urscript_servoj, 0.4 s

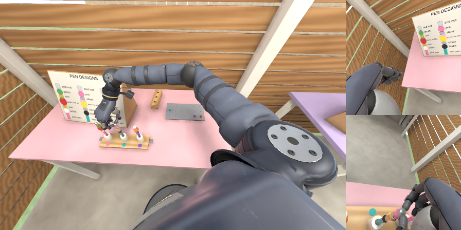R joints 83 20 -90 76 117 -68 -64, 517 18 158, 0 -1 -100, -39 92 -1, 1, tips 17 35 106, 18 57 107, 6 44 68, -10 40 61, -21 40 54. L joints 102 75 -59 115 88 -99 38, 445 354 442, 0 0 -100, -100 0 0, 96, tips 15 12 123, 21 -106 124, 4 -106 125, -13 -107 122, -28 -104 102. Torso joints 714. Base. Head -34 52. Camera 113 -42 619, 51 -35 -79, -56 -83 0
servoj([1.4476, 0.3444, -1.5666, 1.3287, 2.0347, -1.1849, -1.1140]) # right
rq_move(253) # right
set_thumb([0.017, 0.035, 0.106]) # right
set_index([0.018, 0.057, 0.107]) # right
set_middle([0.006, 0.044, 0.068]) # right
set_ring([-0.010, 0.040, 0.061]) # right
set_little([-0.021, 0.040, 0.054]) # right
servoj([1.7881, 1.3177, -1.0327, 2.0065, 1.5285, -1.7248, 0.6586]) # left
rq_move(0) # left
set_thumb([0.015, 0.012, 0.123]) # left
set_index([0.021, -0.106, 0.124]) # left
set_middle([0.004, -0.106, 0.125]) # left
set_ring([-0.013, -0.107, 0.122]) # left
set_little([-0.028, -0.104, 0.102]) # left
set_torso([0.714])
set_base([0.000, 0.000, 0.0000])
set_head([-0.5952, 0.9043])

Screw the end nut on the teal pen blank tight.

servoj([1.6017, 0.4832, -1.8026, 1.6703, 1.6856, -0.7148, -0.1787]) # right
rq_move(255) # right
set_thumb([0.019, 0.044, 0.102]) # right
set_index([0.020, 0.049, 0.104]) # right
set_middle([0.006, 0.044, 0.065]) # right
set_ring([-0.010, 0.041, 0.057]) # right
set_little([-0.021, 0.040, 0.052]) # right
servoj([1.7849, 1.3204, -1.0337, 2.0085, 1.5271, -1.7211, 0.6581]) # left
set_torso([0.715])
set_base([0.000, 0.000, -0.0002])
